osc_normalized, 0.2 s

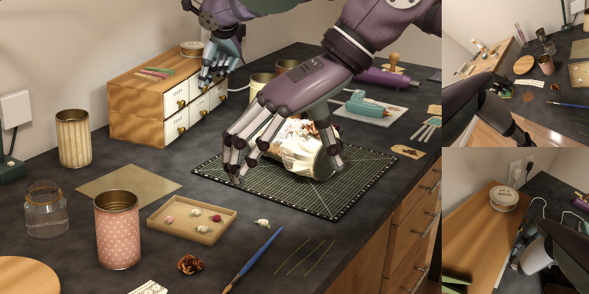R 554 -797 101, 37 5 -93, -54 -80 -26, 0, tips 15 34 139, 16 49 140, 7 36 67, -9 35 58, -22 35 52. L 558 -79 239, 0 0 -100, -100 0 0, 114, tips 15 24 137, 21 -109 141, 4 -109 141, -13 -110 136, -28 -111 118. Camera 767 573 583, -17 -89 -42, -98 18 2

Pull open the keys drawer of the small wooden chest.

[-0.056, 0.037, 0.001, -0.002, 0.004, 0.001, 1.00, 0.000, 0.000, 0.000, 0.000, 0.000, 0.000, 0.000, 0.006, -0.005, 0.000, 0.006, -0.002, -0.006, 0.005, -0.004, 0.001, -0.002, -0.001, 0.000, 0.000, 0.000, -1.00, 0.000, 0.000, 0.000, 0.000, 0.000, 0.000, 0.000, 0.000, 0.000, 0.000, 0.000, 0.000, 0.000, 0.000, 0.000]
